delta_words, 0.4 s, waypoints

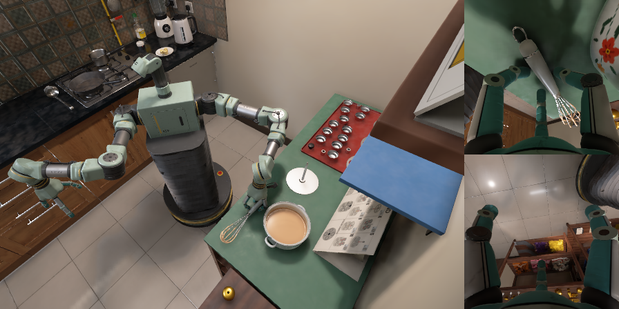R -784 881 494, 0 100 0, 98 0 18, 142, tips 0 -82 147, 71 41 147, -71 41 147. L 41 1044 534, -13 98 -16, 77 0 -64, 44, tips 0 31 147, 26 -15 146, -25 -15 146. Base. Camera 1069, -5 77 63, 100 6 0

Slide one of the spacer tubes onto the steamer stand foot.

R right 0 L left 1 up 55 away 2 cw 1 close 1t500498500i499500500m500501500 B500500500
